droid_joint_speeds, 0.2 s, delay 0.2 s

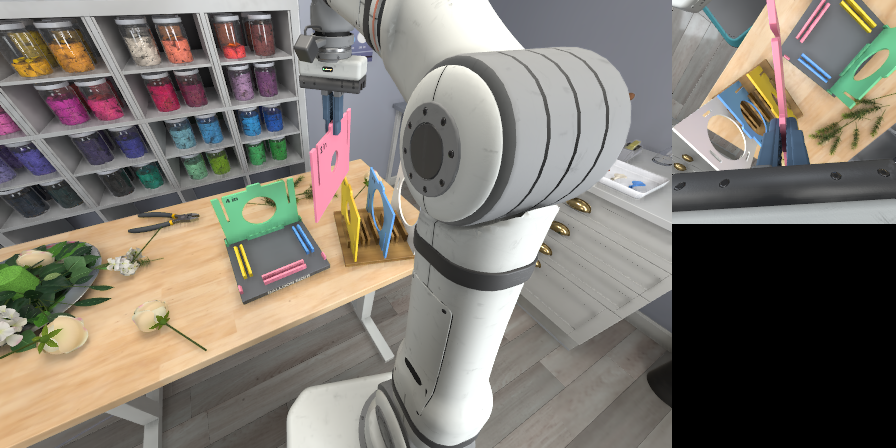R joints -8 7 75 0 98 37, 502 63 374, 1 0 -100, 48 88 0, 5. Torso joints 466. Camera 5 137 580, 72 -12 -69, -16 -99 0

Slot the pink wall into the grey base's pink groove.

[-0.50, -0.13, 0.26, 0.03, -0.15, 1.05, 1.00, 0.000]
